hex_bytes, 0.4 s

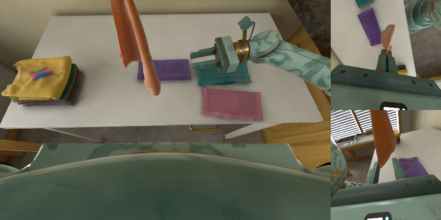R 99 326 305, -98 19 -7, -7 0 100, 34. L -95 112 307, 13 99 0, -50 6 -86, 3. Base. Head 0 69. Camera 1292, 0 93 36, 100 0 0

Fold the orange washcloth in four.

82281783A8707D67F3B1A8048057FF800803B95FF5800800800800800
